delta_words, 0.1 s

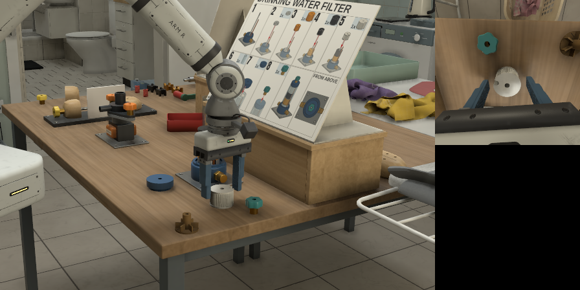R 15 461 1183, -1 100 0, -79 -1 -61, 69. Base. Camera 496, 0 30 95, 100 -1 0

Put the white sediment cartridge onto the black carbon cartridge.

R down 10 tipaway 0 B500500500
